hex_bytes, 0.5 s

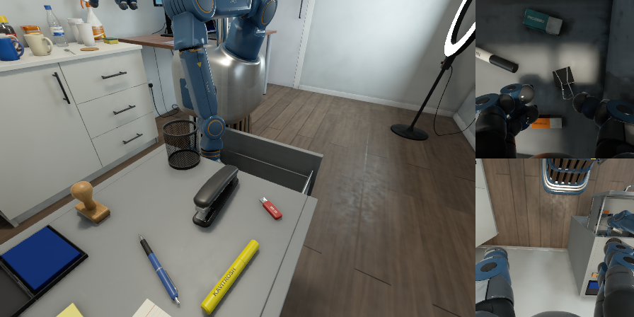R -350 1 726, 0 100 0, 88 0 -48, 115, tips 0 -72 116, 15 70 117, -15 70 117. L -76 506 518, -2 96 -27, -90 11 43, 42, tips 0 33 108, 15 -32 109, -15 -31 109. Camera 569, 2 58 81, 100 -3 0

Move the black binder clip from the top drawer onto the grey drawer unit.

80080080080080080000080080080080080080080080080085588B9E58087FB7E4A28800800800800800800800800800
